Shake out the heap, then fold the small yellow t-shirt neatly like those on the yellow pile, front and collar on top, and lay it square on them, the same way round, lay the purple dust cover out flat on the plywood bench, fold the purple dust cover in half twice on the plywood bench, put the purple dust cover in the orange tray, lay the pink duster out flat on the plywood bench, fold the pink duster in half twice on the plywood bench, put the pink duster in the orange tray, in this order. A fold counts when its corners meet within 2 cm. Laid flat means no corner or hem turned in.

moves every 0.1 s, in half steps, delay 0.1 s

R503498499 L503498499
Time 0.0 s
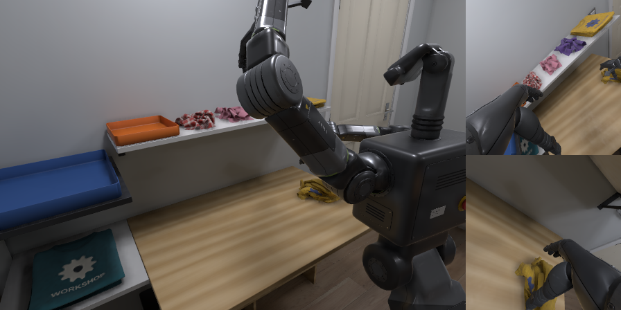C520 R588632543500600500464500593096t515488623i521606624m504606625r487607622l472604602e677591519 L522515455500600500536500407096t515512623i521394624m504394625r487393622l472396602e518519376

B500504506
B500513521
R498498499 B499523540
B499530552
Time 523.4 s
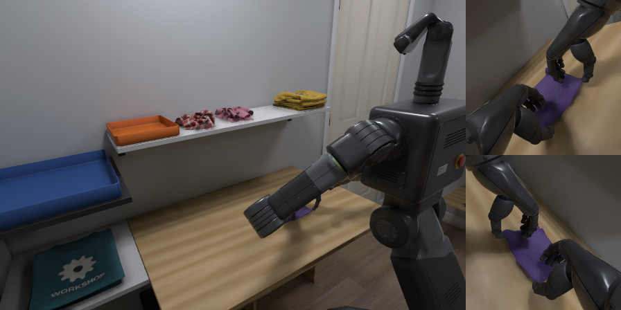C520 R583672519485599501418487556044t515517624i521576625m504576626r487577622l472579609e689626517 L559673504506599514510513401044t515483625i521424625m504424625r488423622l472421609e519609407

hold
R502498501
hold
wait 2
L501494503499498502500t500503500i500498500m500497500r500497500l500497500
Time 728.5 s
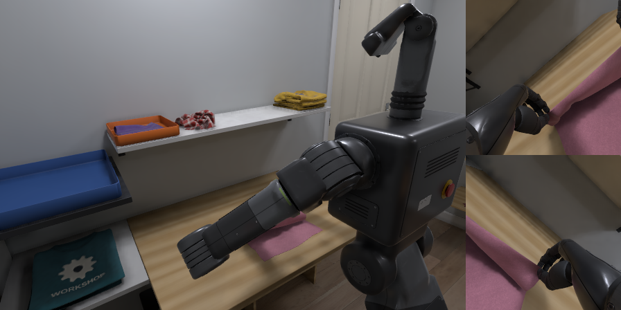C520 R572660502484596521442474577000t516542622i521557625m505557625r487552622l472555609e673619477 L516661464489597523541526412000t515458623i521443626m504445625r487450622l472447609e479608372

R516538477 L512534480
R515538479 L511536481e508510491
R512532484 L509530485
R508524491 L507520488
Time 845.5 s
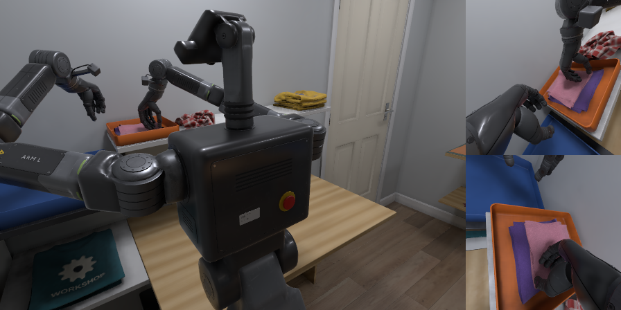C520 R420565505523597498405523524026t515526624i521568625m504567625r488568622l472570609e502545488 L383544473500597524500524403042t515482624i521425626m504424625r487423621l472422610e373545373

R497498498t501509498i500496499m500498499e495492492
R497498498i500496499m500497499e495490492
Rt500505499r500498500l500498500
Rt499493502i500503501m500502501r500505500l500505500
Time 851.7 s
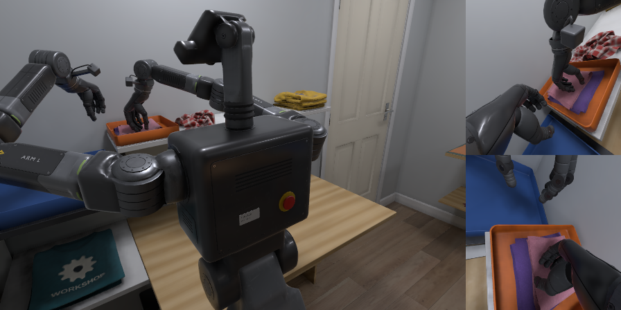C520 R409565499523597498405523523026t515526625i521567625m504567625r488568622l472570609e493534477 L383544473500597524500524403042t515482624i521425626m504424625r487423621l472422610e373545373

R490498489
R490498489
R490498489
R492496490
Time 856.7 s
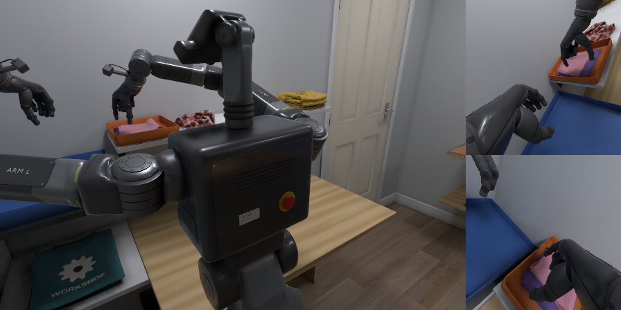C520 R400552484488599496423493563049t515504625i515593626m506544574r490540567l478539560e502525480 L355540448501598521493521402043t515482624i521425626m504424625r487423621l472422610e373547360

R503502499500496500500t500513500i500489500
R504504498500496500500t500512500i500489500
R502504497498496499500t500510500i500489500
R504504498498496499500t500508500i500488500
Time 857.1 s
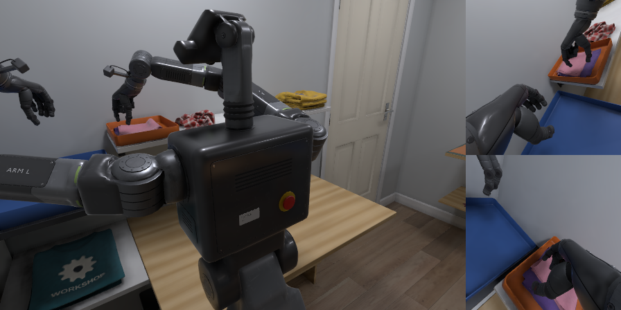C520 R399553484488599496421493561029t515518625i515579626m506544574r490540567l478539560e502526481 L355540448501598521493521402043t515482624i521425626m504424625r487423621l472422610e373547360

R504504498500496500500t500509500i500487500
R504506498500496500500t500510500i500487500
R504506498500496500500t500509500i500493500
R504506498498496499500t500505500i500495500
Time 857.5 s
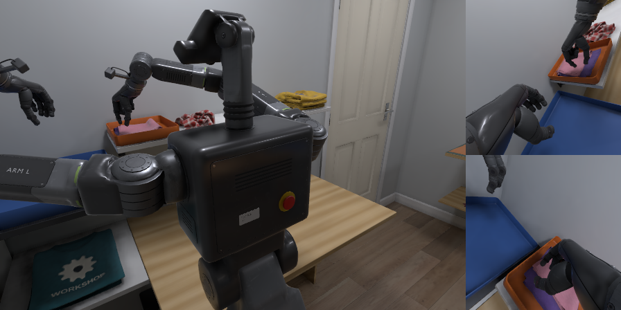C520 R399554484489599495419494559011t515528625i515564626m506544574r490540567l478539560e502527481 L355540448501598521493521402043t515482624i521425626m504424625r487423621l472422610e373547360

R504504498501496498500t500501499i500497499
R504506498500496500500t500501500i500499500
R502506497500496500500t500501500
R504506498i500501500
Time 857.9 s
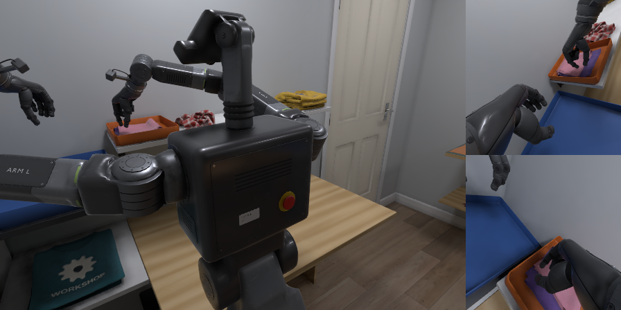C520 R399556483490599494418495557006t515532624i516561626m506544574r490540567l478539560e502528482 L355540448501598521493521402043t515482624i521425626m504424625r487423621l472422610e373547360

R504506498498498499500
R504506498
R503506499500498500500
R502508497
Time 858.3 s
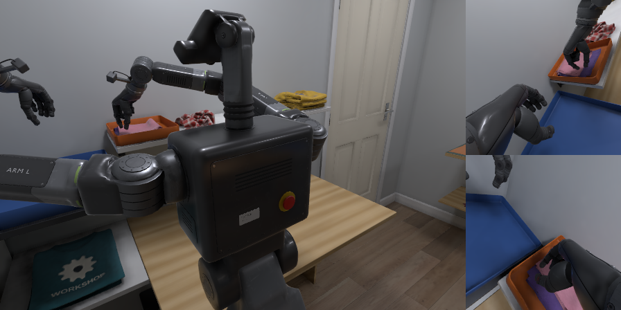C520 R399558483491599494417496556005t515532625i516561625m506544574r490540567l478539560e502529482 L355540448501598521493521402043t515482624i521425626m504424625r487423621l472422610e373547360

R502510497500498500500
R504508498
R504508498500498500500
R504508498500498500500
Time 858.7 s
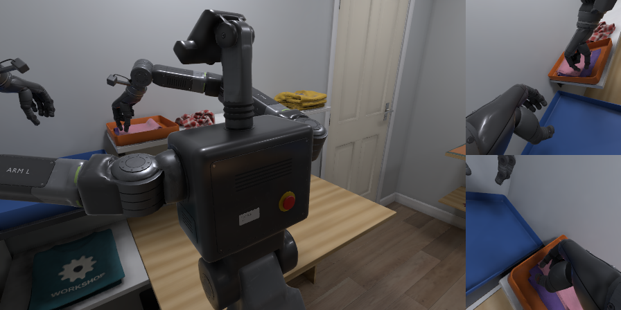C520 R399560483491599494416496554005t515532625i516561625m506544574r490540567l478539560e501531483 L355540448501598521493521402043t515482624i521425626m504424625r487423621l472422610e373547360

R504510498
R504510498500498500500
R504510498498498499500
R504510498e499500497
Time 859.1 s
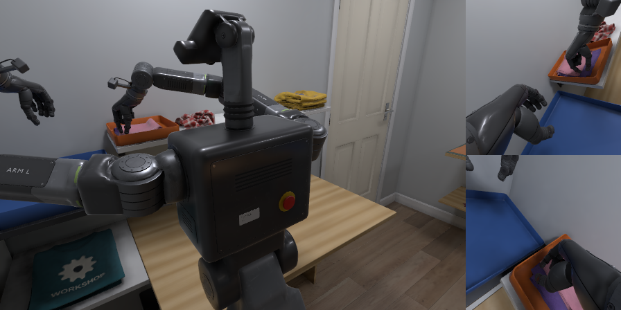C520 R399562482491599493415496553005t515532625i516561625m506544574r490540567l478539560e502532484 L355540448501598521493521402043t515482624i521425626m504424625r487423621l472422610e373547360

R503510495500498500500
R502508497
R504506498500498500500
R504504498
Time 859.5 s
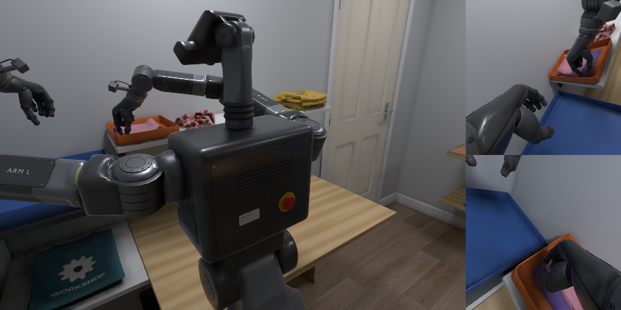C520 R399565482492599493415497552005t515532625i516561625m506544574r490540567l478539560e502532484 L355540448501598521493521402043t515482624i521425626m504424625r487423621l472422610e373547360

R504502498
hold
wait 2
R503500499
R503506499
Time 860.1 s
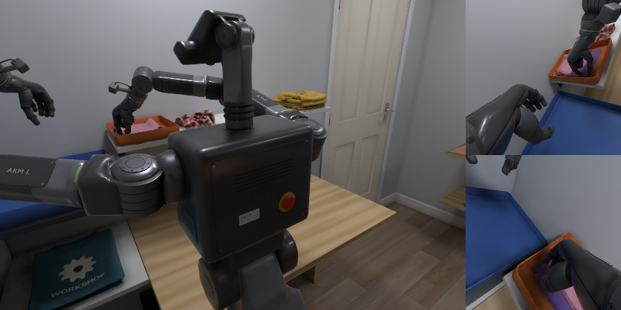C520 R399566481492599493415497552005t515532625i516561625m506544574r490540567l478539560e502533484 L355540448501598521493521402043t515482624i521425626m504424625r487423621l472422610e373547360

R503512499
R503514499
R504512500
R504508500
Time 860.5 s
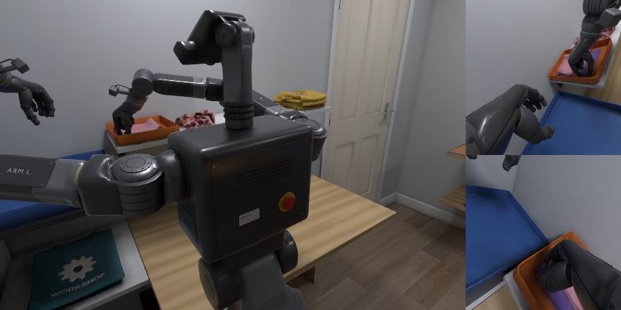C520 R399568481492599493415497552005t515532625i516561625m506544574r490540567l478539560e502534484 L355540448501598521493521402043t515482624i521425626m504424625r487423621l472422610e373547360

R503508499
R503506499t499500500
hold
R503504499
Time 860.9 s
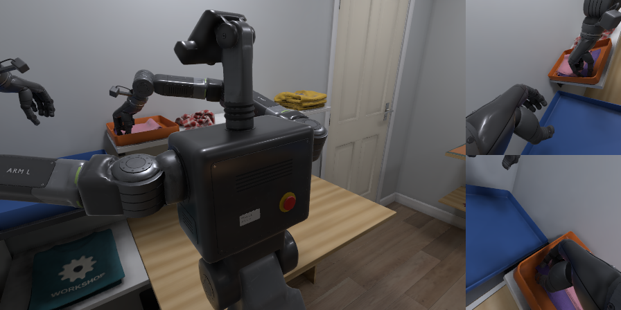C520 R399568481491599493415496552005t516533625i516561625m506544574r490540567l478539560e502534485 L355540447501598521493521402043t515482624i521425626m504424625r487423621l472422610e373547360

hold
R503502499
R505502499t499505500i500496501
Ri500496500
R507502497t500505500i501495500
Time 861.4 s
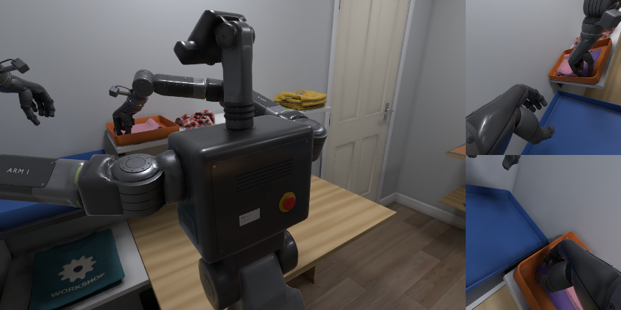C520 R399568481492599493415497552004t515534625i516560626m506544574r490540567l478539560e502534485 L355540448501598521493521402043t515482624i521425626m504424625r487423621l472422610e373547360

R508504495t500506500i501492500
R509502496i501494500
R508502495t500506500i501493499
R508502495t500507499i501492498
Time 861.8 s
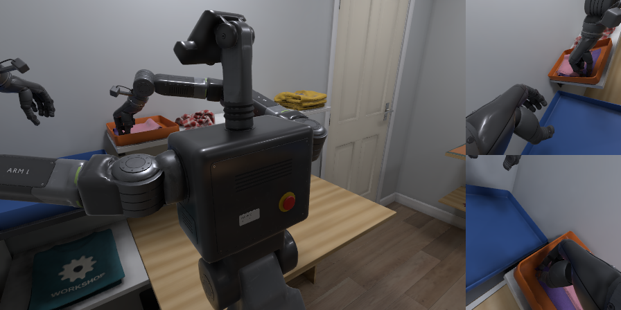C520 R399568481491599493415496552000t515539625i516556626m506544574r490540567l478539560e502534485 L355540448501598521493521402043t515482624i521425626m504424625r487423621l472422610e373547360

Ri501492498
Rt500504499i500495499
Rt500507497i501492497m500500498r500501498l500500499
Rt501512496i502488496m500500497r500500497l501500497
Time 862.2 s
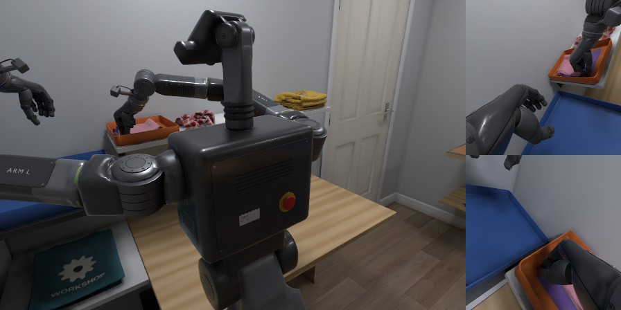C520 R400568481492599493415496552000t515542625i516552626m506544574r490540567l478539560e503534485 L355540448501598521493521402043t515482624i521425626m504424625r487423621l472422610e373547360

Rm500500497
Rm500500497r500500497l501501497
Rm500500497r500500497l501501497
Rm500500497
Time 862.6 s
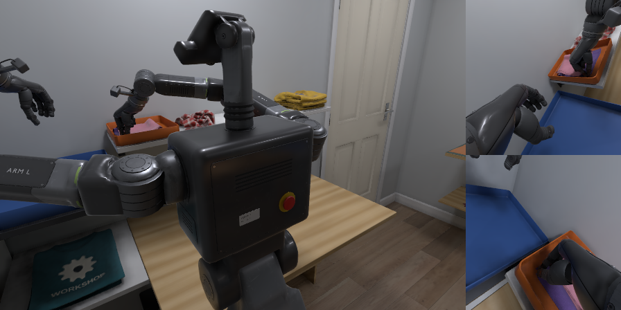C520 R400568481492599493415497552000t514542625i517551626m506544571r490540563l479539557e503534485 L355540448501598521493521402043t515482624i521425626m504424625r487423621l472422610e373547360

R503498499t502514495i502486495m500500497r500500497l500500498
Rt502518492i503482492m500500497l500500498
R503496499
Rt503512495i502489496m500500501r500500501l501500500
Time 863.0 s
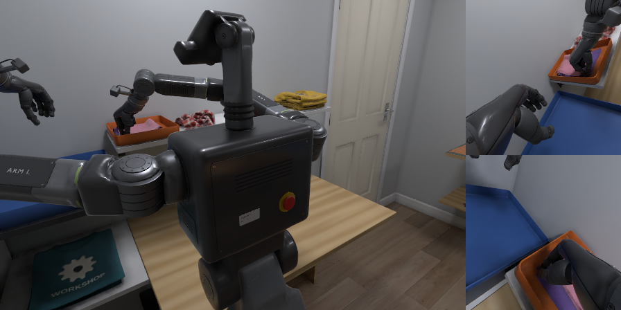C520 R400568481492599493415497552000t514542625i517551625m506544567r490540560l479540554e503534485 L355540448501598521493521402043t515482624i521425626m504424625r487423621l472422610e373547360

R505494499t502499499i499501499m500500505r500501504l501499504
R505492499t501491500i498510500m500500506r500500504l500499503
R504490498t501491500i498510500m500500506r500500502
R503490499r500500502l500500502
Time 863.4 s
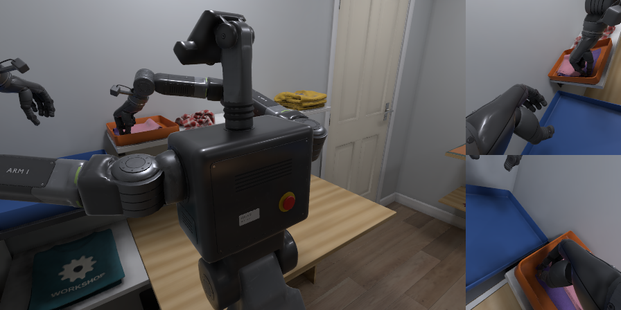C520 R400567481492599493415497552000t514540624i517553625m506544570r490540563l479539556e503534485 L355540448501598521493521402043t515482624i521425626m504424625r487423621l472422610e373547360

R503490499r500500502
R504486500
R503482502t500499500r500500502l500500502
R505478508
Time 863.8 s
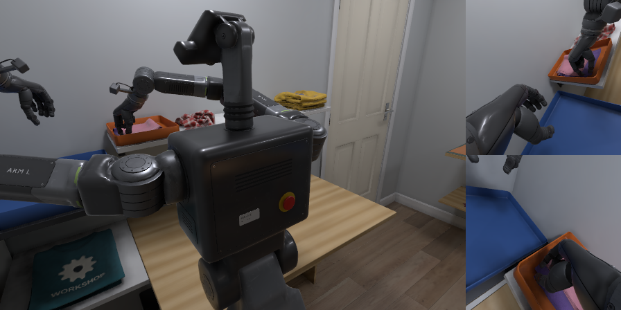C520 R400566481492599493415497552005t515533624i516561626m506544574r490540565l479539558e502533485 L355540448501598521493521402043t515482624i521425626m504424625r487423621l472422610e373547360

R507474511
R509472515
R512474519
R514478520
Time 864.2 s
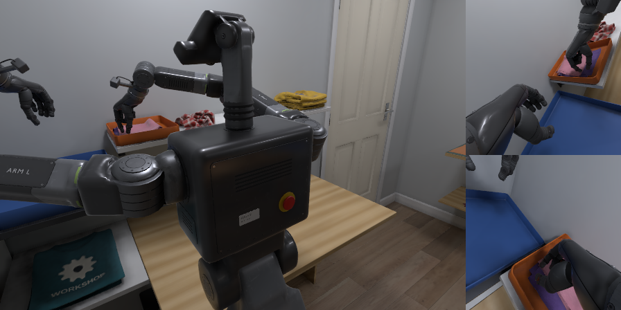C520 R400561483492599493415497552005t515532624i516561626m506544574r490540566l478539559e503532484 L355540448501598521493521402043t515482624i521425626m504424625r487423621l472422610e373547360

R515482518
R512488512
hold
hold
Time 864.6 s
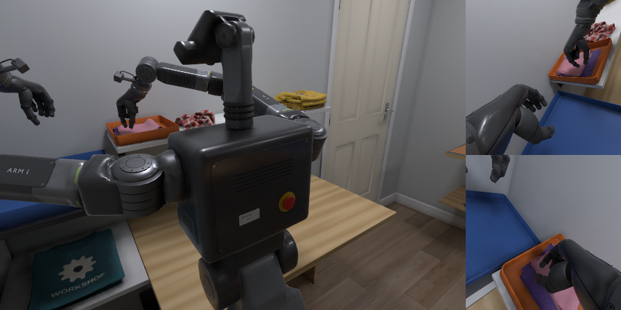C520 R402558487492599493415497552005t515532624i516561626m506544574r490540566l478539559e504531485 L355540448501598521493521402043t515482624i521425626m504424625r487423621l472422610e373547360

hold
hold
R511494509500502500500t500498500i499503500
R520492521500506500500t500492500i499508500
R529488534502510501500t500487500i499513500 L504496500
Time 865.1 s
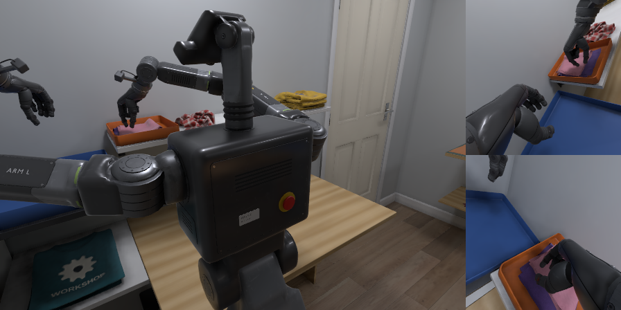C520 R403557488492599493415497553007t515531624i515562626m506544574r490540566l478539559e505531485 L355540448501598521493521402043t515482624i521425626m504424625r487423621l472422610e373547360

R534488540503514499500t500487500i500513500
R535490542503514499500e523488509
R531492542502514501500
R529492541502514501500
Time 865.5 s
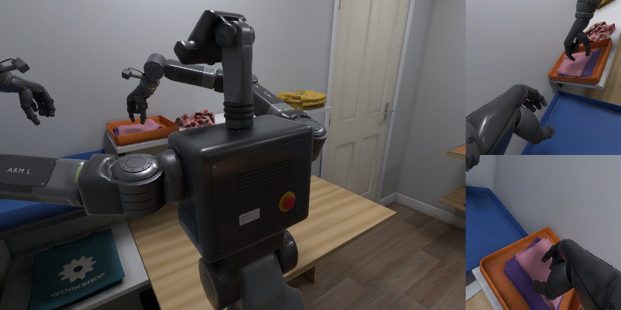C520 R409556497491600495420496560027t515518624i515576626m506544574r490540566l478539559e509529488 L355540448501598521493521402043t515482624i521425626m504424625r487423621l472422610e373547360

R527494540502514501500
R525496539502516501500
R522498537503516499500
R519500538503518499500
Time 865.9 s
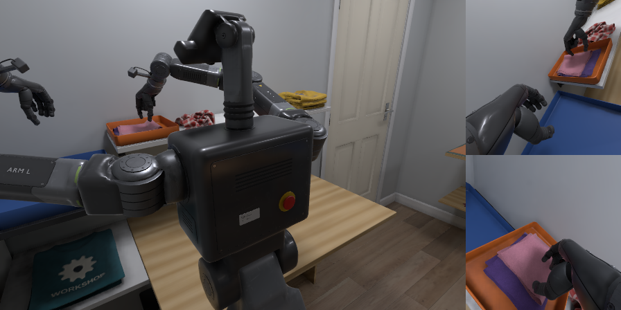C520 R414555505490599497427495568028t515517624i515577626m506544574r490540566l478539559e513529490 L355540448501598521493521402043t515482624i521425626m504424625r487423621l472422610e373547360

R518502536504520500500
R516504528504516500500
R510502518503510499500
R506500509
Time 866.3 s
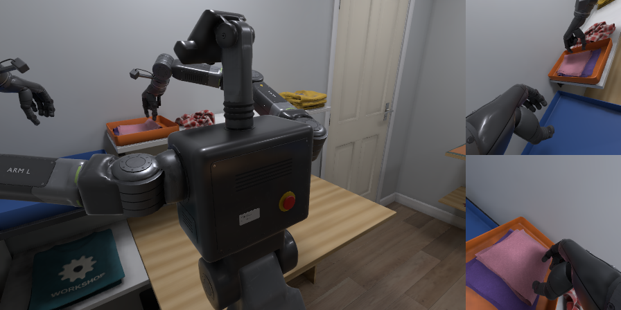C520 R416556512490600501436493576028t515517624i515577626m506544574r490540566l478539559e515528490 L355540448501598521493521402043t515482624i521425626m504424625r487423621l472422610e373547360

R503500502500502500500
hold
R504498498
hold
hold
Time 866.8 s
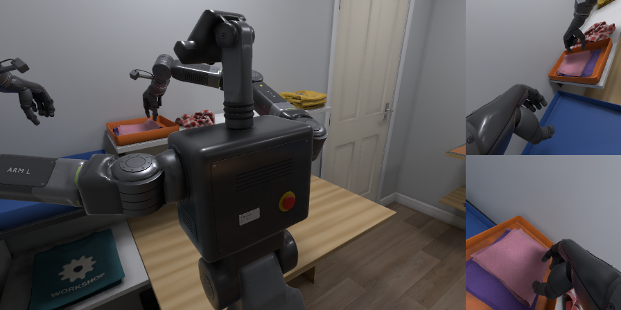C520 R416556513491600501437493577028t515517624i515577626m506544574r490540566l478539559e514529490 L355540448501598521493521402043t515482624i521425626m504424625r487423621l472422610e373547360

hold
R503500499
R503504499
R503510499
R504510498
R504510498
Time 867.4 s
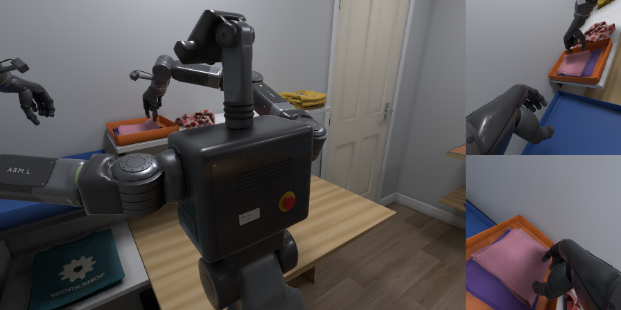C520 R416557513491600501437493577028t515517624i515577626m506544574r490540566l478539559e514529490 L355540448501598521493521402043t515482624i521425626m504424625r487423621l472422610e373547360

R503510499
R503512499
R503510499e498500499
R503510499
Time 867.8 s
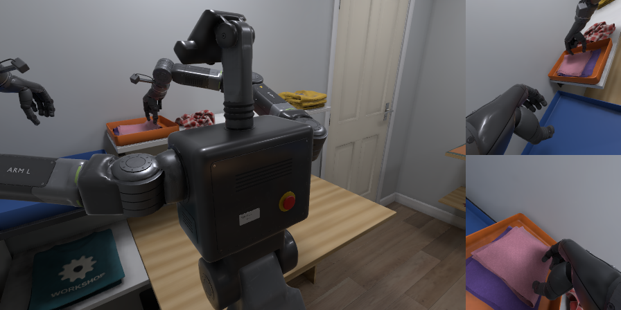C520 R416560513491600501437493577028t515517624i515577626m506544574r490540566l478539559e515530491 L355540448501598521493521402043t515482624i521425626m504424625r487423621l472422610e373547360

R503508499
R504510498
R504510498
R503510499
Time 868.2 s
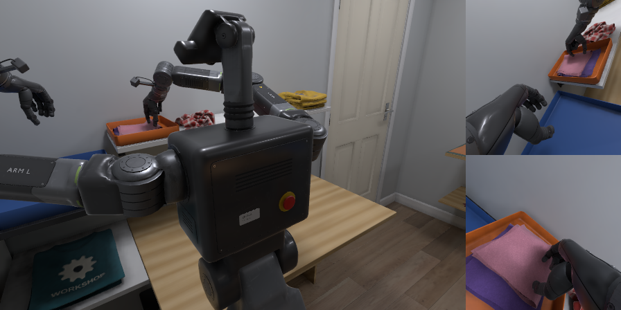C520 R416563512491600501437493577028t515517624i515577626m506544574r490540566l478539559e515531491 L355540448501598521493521402043t515482624i521425626m504424625r487423621l472422610e373547360

R503508499
R503508499
hold
hold
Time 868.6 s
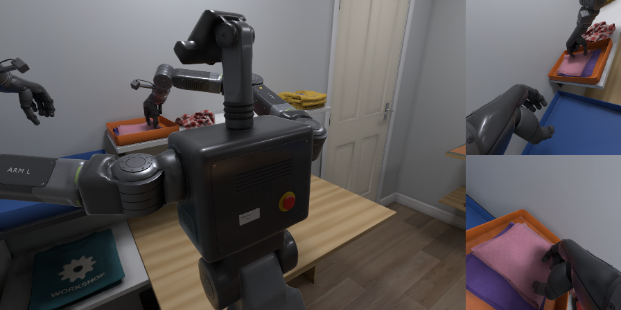C520 R416565512491600501437493577028t515517624i515577626m506544574r490540566l478539559e515532492 L355540448501598521493521402043t515482624i521425626m504424625r487423621l472422610e373547360

hold
R505498499
R506498501
R508500502
hold
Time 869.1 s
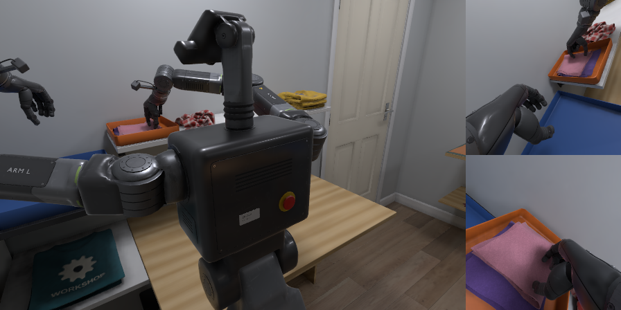C520 R416565513491600501437493577028t515517624i515577626m506544574r490540566l478539559e515532492 L355540448501598521493521402043t515482624i521425626m504424625r487423621l472422610e373547360

R506498501
R506498501
R508498502
hold
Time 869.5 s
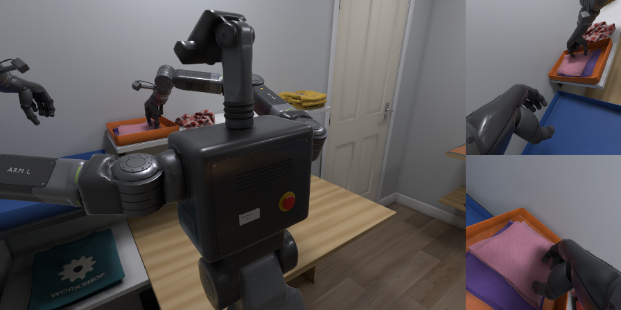C520 R417565513491600501437493577028t515517624i515577626m506544574r490540566l478539559e516532492 L355540448501598521493521402043t515482624i521425626m504424625r487423621l472422610e373547360

R507498500
R509500501
hold
R508498502
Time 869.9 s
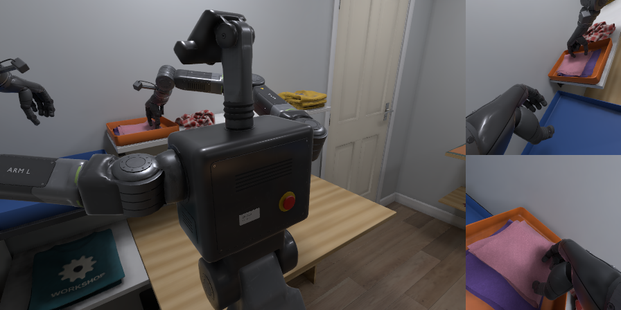C520 R417566513491600501437493577028t515517624i515577626m506544574r490540566l478539559e517532493 L355540448501598521493521402043t515482624i521425626m504424625r487423621l472422610e373547360

hold
Rt500499500
hold
hold
R501488498503500499500
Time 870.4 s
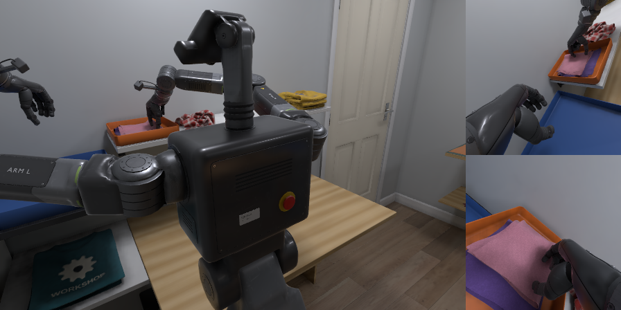C520 R418566514491600501437493577029t515517624i515577626m506544574r490540566l478539559e517532493 L355540448501598521493521402043t515482624i521425626m504424625r487423621l472422610e373547360

R500478496505498496500t500503500i500497500
R505474489509496496500t500505500i500494500
R511478478513492498500
R521484469516492500500t500504500i500494500
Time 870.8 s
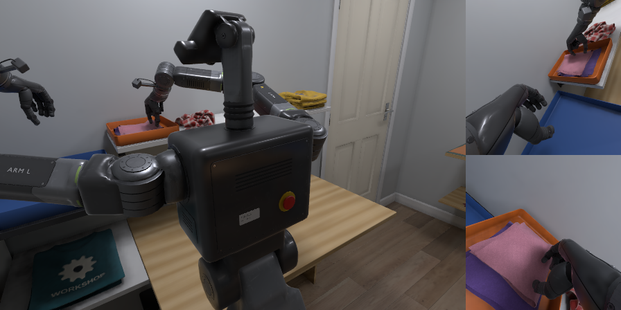C520 R418562513493600505435491576024t515520624i515573626m506544574r490540566l478539559e516531492 L355540448501598521493521402043t515482624i521425626m504424625r487423621l472422610e373547360

R528490461515492502500t500504500e528480503
R530500462513492501500t500504500e528482503
R525508466512492500500i500495499
R518514474509494501500t500509498i501489497m500500498r500500498l501500498
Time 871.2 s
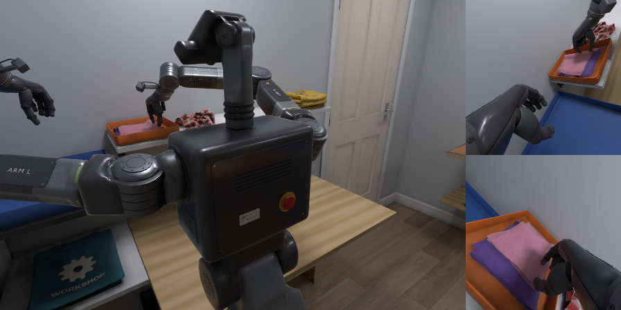C520 R423561506491598515431483570017t515524624i515569626m506544574r490540566l478539559e522527493 L355540448501598521493521402043t515482624i521425626m504424625r487423621l472422610e373547360

R514514481t500501500i499500500m500500501r500501500l501500500
Ri499504501m500500501
R505502496501500498500r500500501l500500501
hold
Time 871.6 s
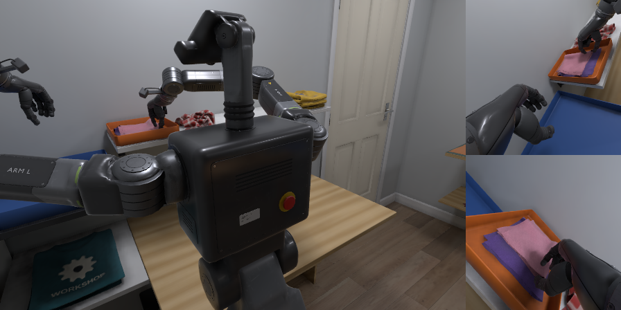C520 R424564503491598518430481569014t515527624i515567625m506544574r490541566l479539559e525527494 L355540448501598521493521402043t515482624i521425626m504424625r487423621l472422610e373547360

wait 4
R503498499
hold
R503498499
hold
hold
R504500500
R507504500498500499500
